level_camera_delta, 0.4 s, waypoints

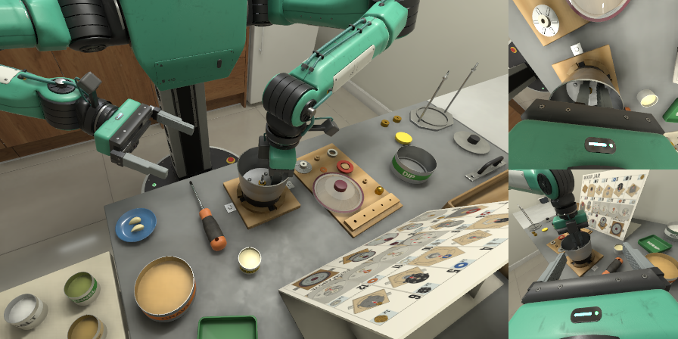R -126 368 381, 94 26 -23, -23 0 -97, 110. L 75 476 407, 0 100 1, -3 1 -100, 15. Base. Camera 550, 4 74 67, 100 -6 0

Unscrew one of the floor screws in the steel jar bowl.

R500500500 L502510499500570500500 B500500500
